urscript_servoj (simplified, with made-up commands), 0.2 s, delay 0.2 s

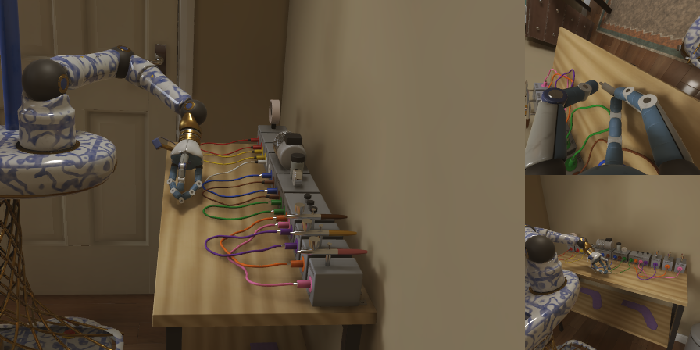R joints -68 87 -73 120 48 47 -108, 420 -95 44, -11 -76 -64, 9 63 -77, 19, tips 0 -32 147, 8 7 148, -5 10 146. Torso joints 533. Base. Camera 421 -1585 660, 13 93 -35, 99 -11 6
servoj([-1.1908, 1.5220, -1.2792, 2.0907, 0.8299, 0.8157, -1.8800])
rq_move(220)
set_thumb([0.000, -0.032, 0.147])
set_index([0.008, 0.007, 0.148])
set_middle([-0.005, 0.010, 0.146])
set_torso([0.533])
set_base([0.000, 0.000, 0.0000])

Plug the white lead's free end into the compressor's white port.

servoj([-1.1741, 1.5546, -1.2205, 2.0631, 0.8539, 0.7883, -1.8430])
rq_move(228)
set_index([0.002, 0.008, 0.145])
set_middle([-0.001, 0.007, 0.144])
